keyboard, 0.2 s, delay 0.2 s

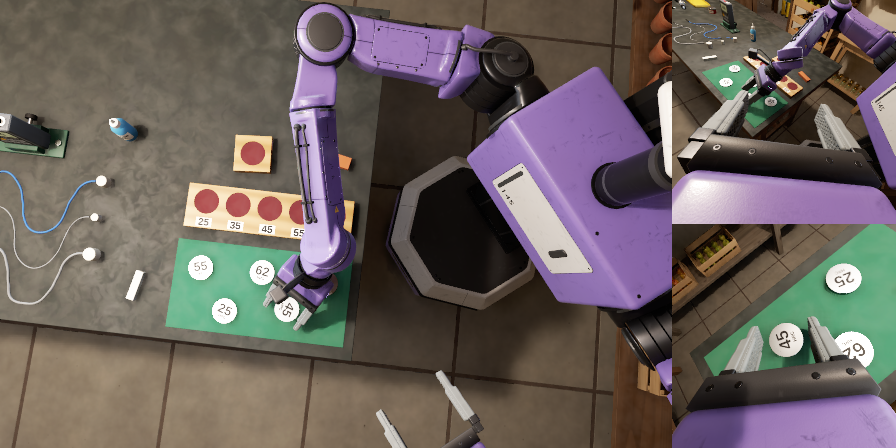R -100 968 -62, -42 71 -56, -80 1 60, 64. L 115 742 -177, -49 37 78, 84 -1 54, 94. Camera 991, 0 99 11, 100 0 0

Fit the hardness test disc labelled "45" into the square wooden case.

-
